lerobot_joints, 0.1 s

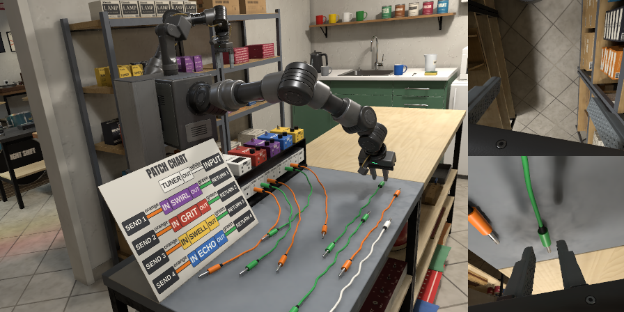R joints -20 105 -22 81 -15 27 85, 448 -704 47, 51 16 -85, -31 95 0, 28. L joints 148 18 -138 79 -84 57 130, 527 285 405, 0 0 -100, 0 100 0, 110. Torso joints 710. Base. Camera -679 -1401 576, 55 77 -31, 79 -60 -9
{"right_j1.pos": -20.2, "right_j2.pos": 104.8, "right_j3.pos": -21.9, "right_j4.pos": 81.1, "right_j5.pos": -15.1, "right_j6.pos": 27.1, "right_j7.pos": 84.5, "right_grip.pos": 25, "left_j1.pos": 147.8, "left_j2.pos": 17.6, "left_j3.pos": -137.8, "left_j4.pos": 78.6, "left_j5.pos": -83.8, "left_j6.pos": 56.6, "left_j7.pos": 129.9, "left_grip.pos": 100, "t1.pos": 709.8, "forward.pos": 0.0, "left.pos": 0.0, "turn_left.pos": 0.0}

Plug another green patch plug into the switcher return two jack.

{"right_j1.pos": -30.9, "right_j2.pos": 103.1, "right_j3.pos": -11.4, "right_j4.pos": 79.2, "right_j5.pos": -15.7, "right_j6.pos": 25.2, "right_j7.pos": 84.1, "right_grip.pos": 25, "left_j1.pos": 147.8, "left_j2.pos": 17.6, "left_j3.pos": -137.7, "left_j4.pos": 78.7, "left_j5.pos": -83.8, "left_j6.pos": 56.6, "left_j7.pos": 129.9, "left_grip.pos": 100, "t1.pos": 709.7, "forward.pos": 0.0, "left.pos": 0.0, "turn_left.pos": 0.0}
